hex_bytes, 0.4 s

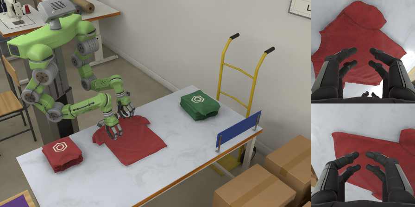R -251 1223 1418, 22 96 -17, -68 28 68, 14, tips 18 -17 145, 18 14 144, -18 15 144, -18 -14 144. L -190 1220 1627, 25 96 -14, 87 -29 -40, 29, tips 19 23 147, 18 -22 147, -18 -23 146, -18 22 146. Base. Camera 1322, 0 57 82, 100 1 0

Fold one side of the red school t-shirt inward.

8926AC85277D83FB72CE380080880680080E8088008068088007FF8096616E979C8848096CFC64800800800800800800800800800800800800800800800
